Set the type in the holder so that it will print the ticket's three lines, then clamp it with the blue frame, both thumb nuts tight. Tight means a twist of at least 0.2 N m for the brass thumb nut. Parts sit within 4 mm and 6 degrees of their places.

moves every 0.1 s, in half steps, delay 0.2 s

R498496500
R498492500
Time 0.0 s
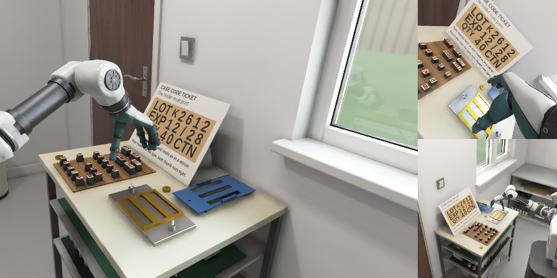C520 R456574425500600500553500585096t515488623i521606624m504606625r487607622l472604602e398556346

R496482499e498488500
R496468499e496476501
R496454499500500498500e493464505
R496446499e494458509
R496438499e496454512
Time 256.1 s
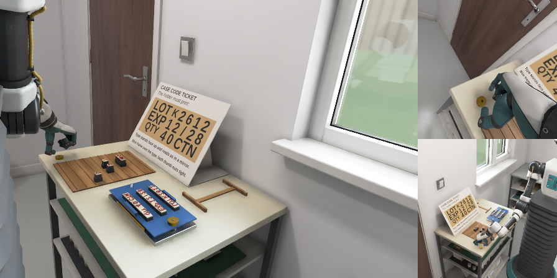C520 R379608485500600500532500595026t516518606i516575608m506543574r490540566l478539559e405544389

R497532493t501504500i501496499
R499534494t500502500i500498500
R499522496t500504499i500495498m500500499r500500499
R500508498t500499500i499500500m500500501r500500501
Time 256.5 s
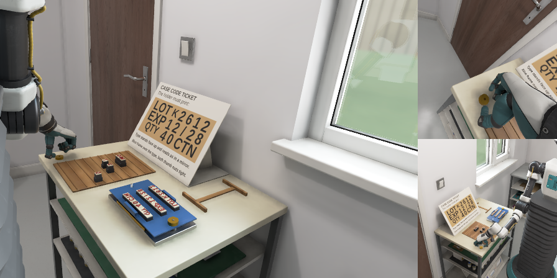C520 R379612484500600500532500595023t517521606i517573607m506543574r490540566l478539559e404544390

Rt500502499i500496499m500500499r500500499
Rt500498501i500502501m500500501r500500501
Rt500499500
hold
Rt501505500i501495500
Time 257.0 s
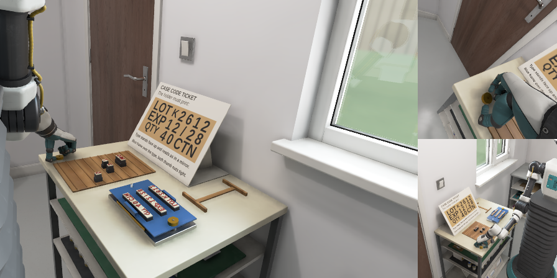C520 R379615484500600500532500595020t516522606i517570607m506543574r490540565l478539559e404543391

Rt501505500i501495500
Ri500495500
Rt500502500i500495500
hold
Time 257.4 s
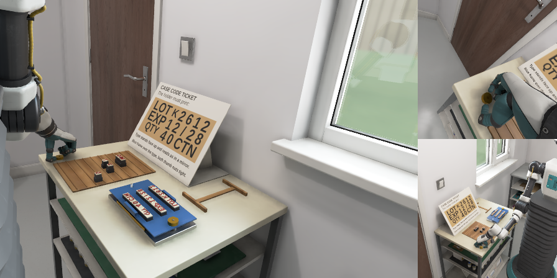C520 R379615484500600500532500595017t517524606i518569608m506543574r490540566l478539559e404543391

Rt500502500
Ri500501500
Rt500501499i500497499m500500499r500500499
Rt500503498i501494497m500500497r500500497l501500498
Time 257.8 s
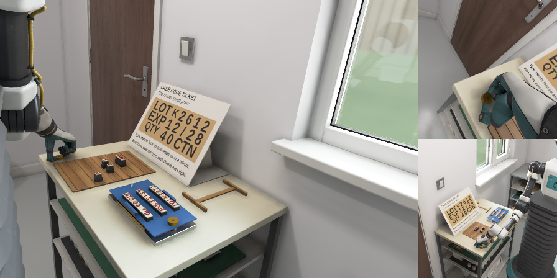C520 R379615484500600500532500595013t517526606i517565608m506543574r490540566l478539559e404543391

Rt500506498i501491497
Ri501493497m500500497r500500497l501501497
Rt500507498i501492497m500500497r500500497
Ri502491497m500500497l501500498
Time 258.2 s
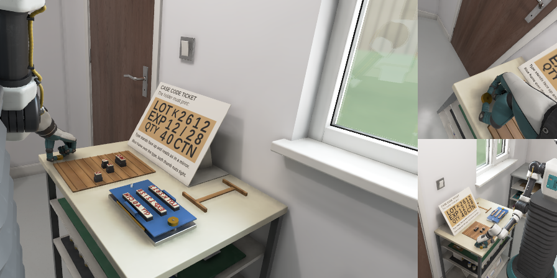C520 R379615484500600500532500595011t517527606i518564607m507543572r490540564l479539558e404543391

Rm500500497r500500497l500500498
Rm500500497l500500498
R498496498t500505498i501492497m500500497r500501497l500500498
R498482498i500493497m500500497r500501497l500501498
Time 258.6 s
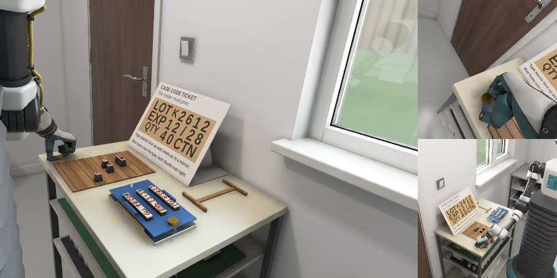C520 R379614484500600500532500595011t517528607i518564608m507543568r490540561l479540555e404543391

R501462496t500504498i500494497m500500497l500501498
R505430495500504500500t500503498i501495497m500501498r500501498
R516412486500508500500i501495498r500501499
R546426467500514500500t500502499i501496498m500501500
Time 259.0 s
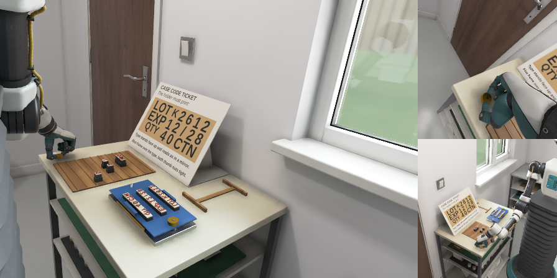C520 R379612484500600500532500595011t518528607i517564608m507543565r490541558l478541552e404544389

R578462446500516500500m500500501r500501501l500500501
R600488433498518500500m500500502r500500501
R607496430500520500500
R605498430500522500500
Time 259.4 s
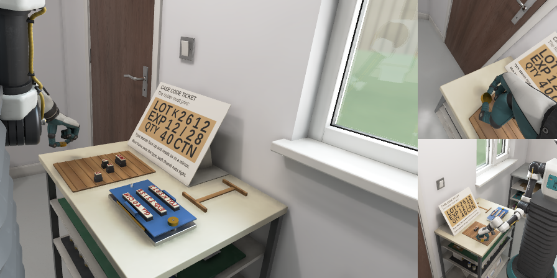C520 R387600478500600500539500592011t518528607i518564608m507544564r490542557l478541552e410548382

R603498430500524498500
R601496431498524498500
R602498432498524500500
R602498434500522500500
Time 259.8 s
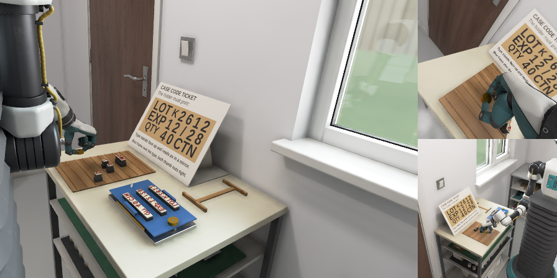C520 R407599465500600500552500586011t518528607i518564608m507544566r490542558l478541553e425553369

R602498432500522500500
R602496432500522498500
R600496433498520498500
R598498435498518498500
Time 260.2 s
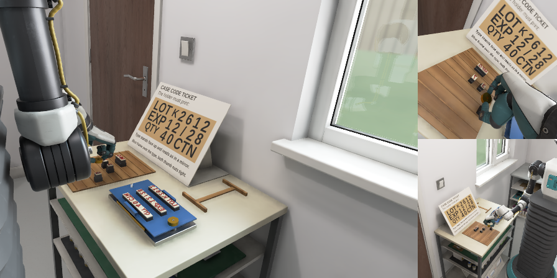C520 R427599452499600500564500577011t518528607i518564608m507544566r490542558l478541553e443552359

R593498438498516500500
R582502447500510500500
R564504458500506500500
R537512474
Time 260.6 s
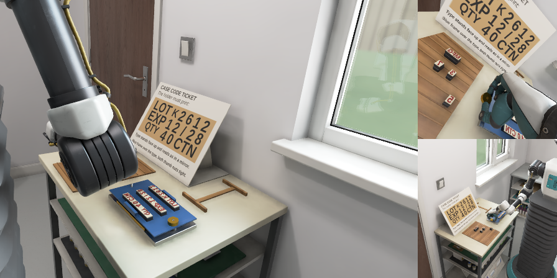C520 R446599440500600500573500568011t518528607i518564608m507544566r490542558l478541553e464545350

R516516488
R502514498
hold
hold
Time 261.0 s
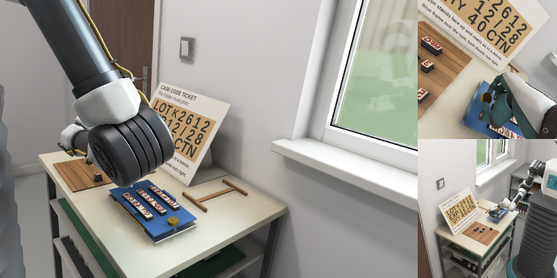C520 R456602434500600500575500566011t518528607i518564608m507544566r490542558l478541553e475539347

Rt499501499m500500501r500500501l501499501
hold
hold
hold
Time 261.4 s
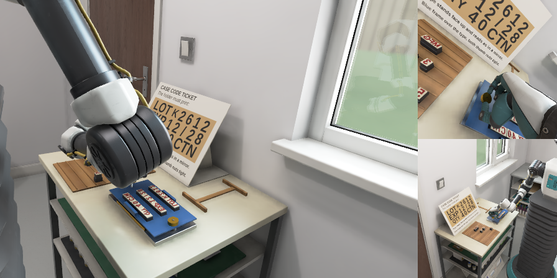C520 R456603434500600500575500566011t518528607i518564608m507544566r490542558l478541553e475539347

R498498502t499502498i501495497m500500499
R497498504r499500499l500501499
Rt499503498m500500498
Rt499504498i501493497r500501498
Rt499505498i501492497m500501498r500501498l500501499
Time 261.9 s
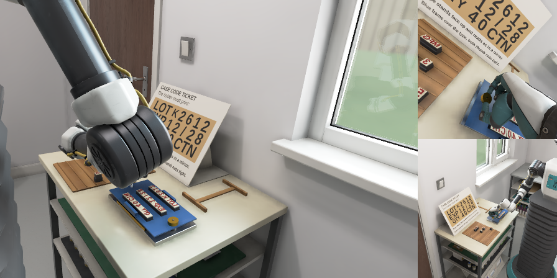C520 R456603434500600500575500566011t517528606i518564608m507544566r490542559l479540553e475539347

hold
R496500499t500505498l500500499
R496504499m500500499
R496508499t500504498i501493497
R498510502
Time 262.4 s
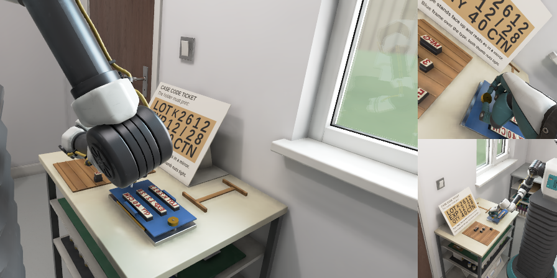C520 R456603434500600500575500566012t517528607i518564608m506545563r490543557l478542552e474539347

R498510502t499503498i501494497
R498508502
R498506502
R498506502m500500501
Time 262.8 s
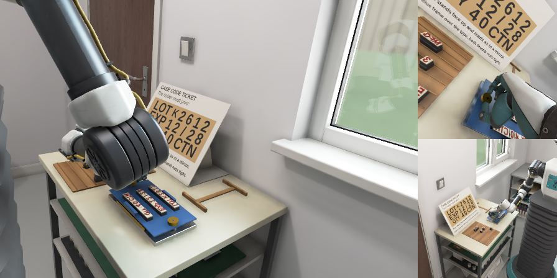C520 R456605434500600500575500566012t517528607i518564608m507545563r490543556l478541551e473540347

R498506500
R498498500
hold
hold
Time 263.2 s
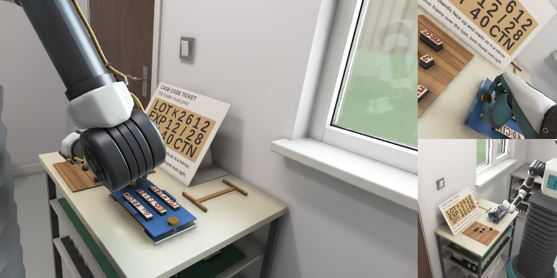C520 R455606434500600500575500566012t517528606i518564608m507545563r490543556l478541551e472540347

Rm500500499
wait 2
Ri501495498
Rt500501499i500498499
R498502502t500499500i500501500
R493506503t500497500i500503500
R482506511t499494502i499505500
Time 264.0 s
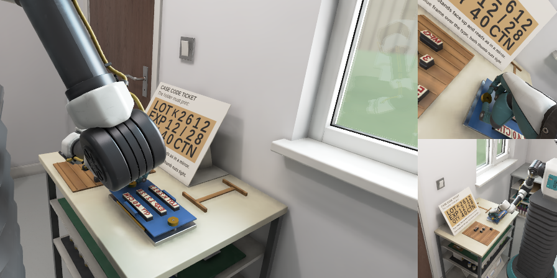C520 R455606434500600500575500566012t517528607i518564608m507545563r490543556l478541551e472540347

R471502517t499494501i499506500m500499504r500499502l500499501
R464498510t499497500m500499506r500497504l501497503
R468496497t500500499i500502500r500498506l501498505
R490496486m500500506r500500504l501499503
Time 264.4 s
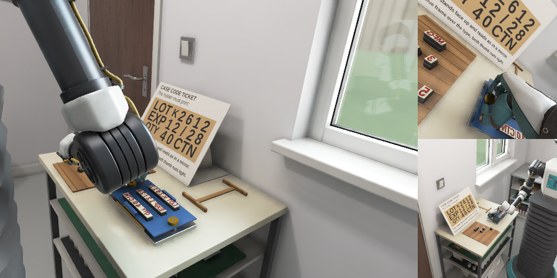C520 R453607436500600500575500566019t517523608i517569608m507545563r490542557l478541552e469543348

R513498484m500500506r500500503l500500502
R528498480r500500502l500500502
R527500474r500500502
R522500463i499498499r500500502
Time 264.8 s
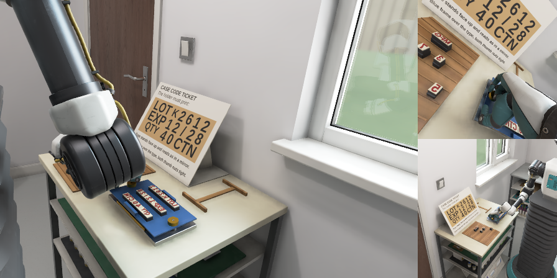C520 R450607435500600500575500566020t516523607i517572608m507544572r490541562l478539556e466544346

R516498464r500500502l501500502
R529496495i500496499r500500502
R540496531i500499500
R523498542
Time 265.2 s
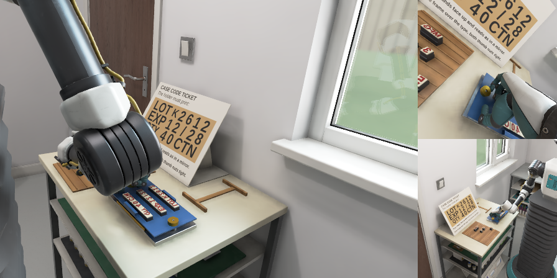C520 R456608429500600500575500566020t517523607i517572608m507544574r490540565l478539558e472540342

R491498533
R470498521
R467496525500500498500
R474496534t504501499
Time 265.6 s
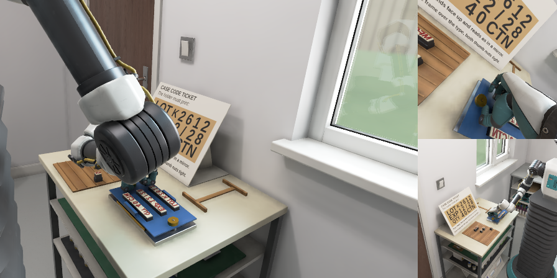C520 R460608434500600500575500566020t515522607i517571607m507544574r490540566l479539559e476538348

R476496537t505502499
R466496511t504503498
R458498475
R474498459t499500500
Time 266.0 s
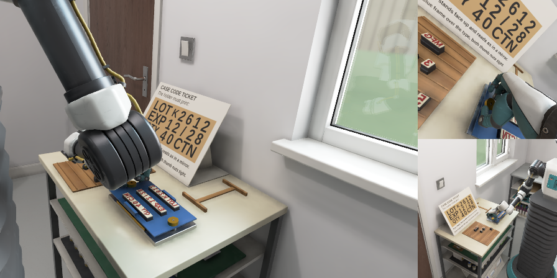C520 R455607439500600500575500566021t517521607i517571608m507544574r490540566l479539559e470542351

R503496468
R522496475
R527500474
R522500465
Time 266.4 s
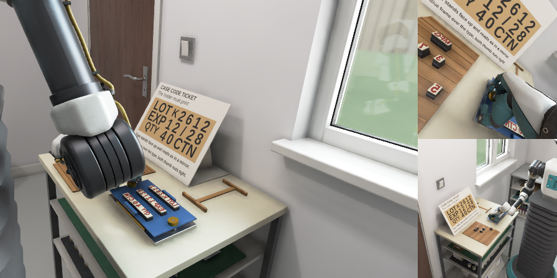C520 R450607435500600500575500566020t517523606i517571608m507544574r490540566l479539559e466544346

R518498464
R529496495i500496499
R540496529
R523498542i500500499
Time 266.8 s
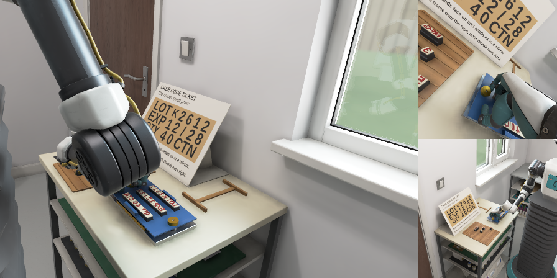C520 R455607429501600500575500566020t517523606i517572608m507544574r490540566l479539559e471540342

R493500531i500501500
R470498523
R467496525
R474494536
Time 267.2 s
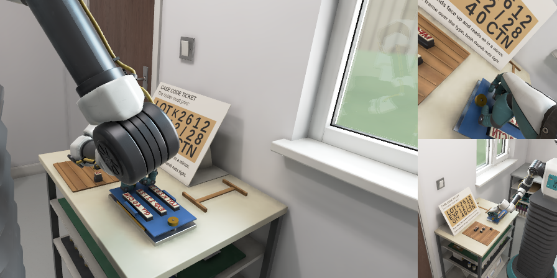C520 R460608434500600499575500566020t515522606i517571607m507544574r490540566l479539559e476538348

R478496537t504502499
R466496511t503502499
R456500472t502502499
R472498459t500501500
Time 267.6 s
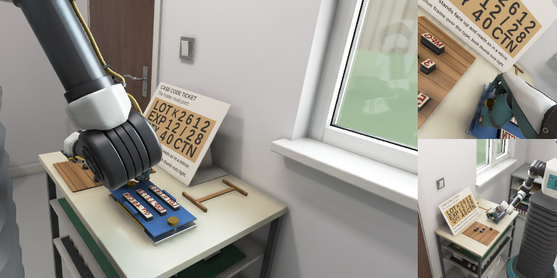C520 R455607439500600500575500566021t517521607i517571607m507544574r490540566l479539559e470542351

R503496468t499500500
R524496478
R529498474
R522498465i499497499
